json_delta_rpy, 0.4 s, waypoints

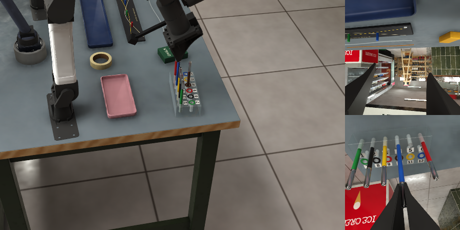R 403 -299 148, 42 -2 -91, 5 100 0, 7. L 284 317 102, 82 -22 -53, 36 92 17, 75. Camera 21 -1374 1025, 24 68 -70, 96 -29 5

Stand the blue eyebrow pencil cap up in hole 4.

{"right": {"position": {"x": 1.8, "y": -0.8, "z": -3.5}, "rotation": {"roll": -0.3, "pitch": -0.4, "yaw": -0.1}, "grip": 0.00}, "left": {"position": {"x": 0.0, "y": -0.1, "z": 0.0}}}
